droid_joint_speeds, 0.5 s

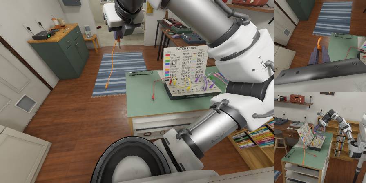R joints 74 111 -43 115 107 -80 33, 668 15 1231, 65 29 -71, 40 -91 0, 12. Torso joints 568. Base. Camera 248 -10 1357, 66 -8 -75, -12 -99 0

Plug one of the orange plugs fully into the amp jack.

[0.00, 0.00, 0.00, 0.00, 0.00, 0.00, 0.00, 1.00, 0.000, 0.000, 0.000, 0.000]
